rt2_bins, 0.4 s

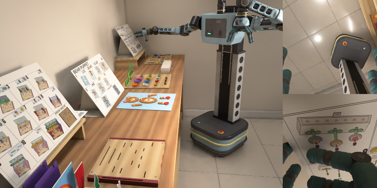R 273 -884 1031, 71 -68 -16, 70 70 15, 22, tips 18 -57 131, 19 -18 110, -19 -20 105, -19 -52 131. L 342 354 1087, 0 0 -100, 24 -97 0, 112, tips 19 66 131, 19 -66 131, -19 -66 131, -19 66 131. Base. Camera 1678 1171 1343, -53 -76 -37, -80 59 -7

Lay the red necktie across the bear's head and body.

0 136 136 128 128 128 128 220 130 132 128 128 127 127 128 128 127 128 128 128 128 128 128 128 128 128 0 128 128 128 128 128 128 128 128 128 128 128 128 128 128 128
